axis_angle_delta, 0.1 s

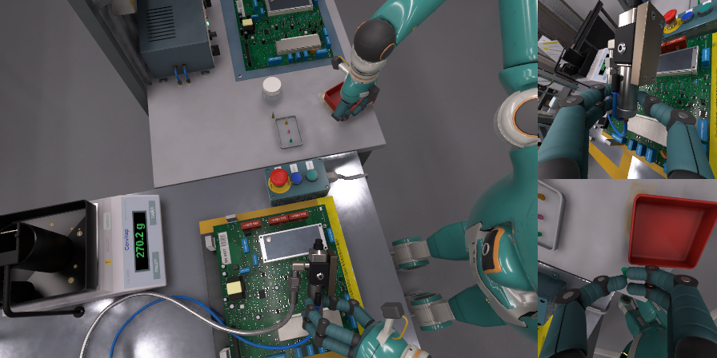R 310 -424 38, -1 1 -100, -86 -50 0, 0, tips 0 -9 129, 12 6 130, -12 6 130. L 506 -10 141, 63 -64 -45, -72 -24 -65, 22, tips 0 20 145, 12 -19 146, -12 -19 146. Camera 571 -29 737, -4 -35 -93, -98 19 -3

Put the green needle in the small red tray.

right position: -1.9 -3.7 -0.7; rotation: 0.00 0.00 -1.00 3.5; thumb: 0.0 0.2 -0.2; index: 0.0 -0.2 0.0; middle: 0.0 -0.1 -0.1
left position: -0.1 0.0 0.1; rotation: -0.44 0.25 0.86 0.5; gripper: 0.8; thumb: 0.0 -2.7 -1.2; index: 0.0 2.1 -0.8; middle: 0.0 2.4 -1.1
